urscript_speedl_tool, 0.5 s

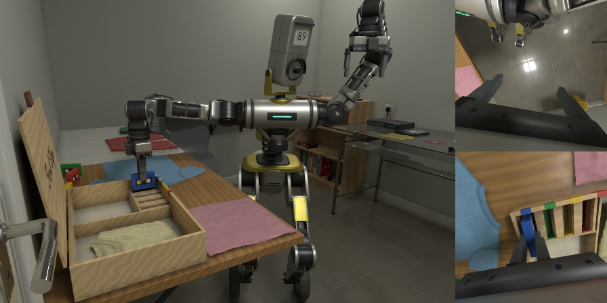R -271 332 894, 0 100 1, 47 1 -88, 16. L 476 15 1071, 0 100 0, 100 0 -2, 110. Base. Camera 423, 0 27 96, 100 -1 0

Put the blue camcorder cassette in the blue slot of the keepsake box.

speedl(in_tool([0.000, 0.000, 0.007, 0.00, 0.00, 0.00]), a=5) # right
rq_move(226) # right
speedl(in_tool([0.000, 0.000, 0.000, 0.00, 0.00, 0.00]), a=5) # left
rq_move(0) # left
set_base([0.000, 0.000, 0.000])
